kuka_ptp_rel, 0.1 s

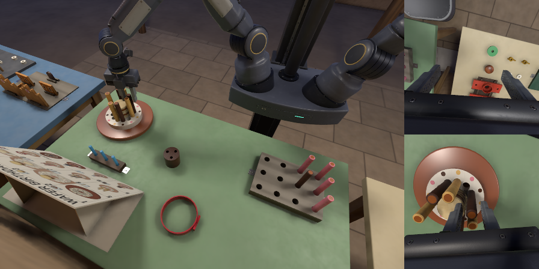R joints 46 28 -14 87 -5 49 -68, 307 -605 124, 0 0 -100, -21 98 0, 32. L joints 17 3 -15 104 -18 64 -25, 331 438 265, 0 0 -100, 0 100 0, 110. Torso joints 579. Base. Camera 813 -168 659, -61 -16 -78, -28 96 3

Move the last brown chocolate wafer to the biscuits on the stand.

R: PTP_REL {A1 -0.37, A2 -1.19, A3 -0.06, A4 -0.28, A5 -0.24, A6 1.48, A7 0.15}
L: PTP_REL {A1 0.00, A2 -0.05, A3 0.00, A4 0.04, A5 -0.01, A6 0.00, A7 -0.01}
